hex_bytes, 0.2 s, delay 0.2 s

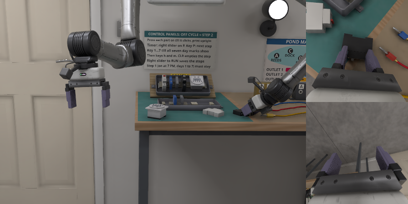R -185 237 949, 7 99 -10, -98 9 17, 94. L 419 359 1361, -43 64 64, 83 0 56, 48. Base. Camera 377, 0 24 97, 100 -2 0

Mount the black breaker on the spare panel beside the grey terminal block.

80080080080080080000082C7F77E9800800800A3F800800800
